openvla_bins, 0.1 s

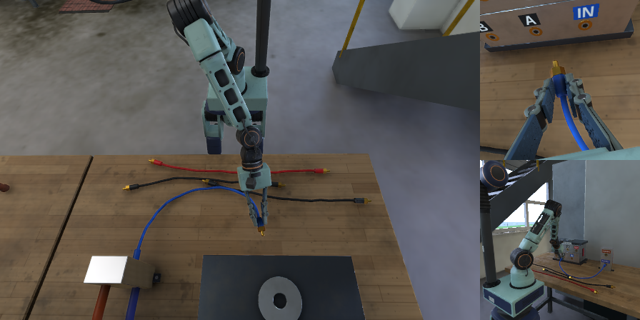R 64 193 778, 14 94 32, -98 17 -8, 19. Base. Camera 865, -3 -53 -85

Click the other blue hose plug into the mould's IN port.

119 138 128 128 135 138 0 128 128 128
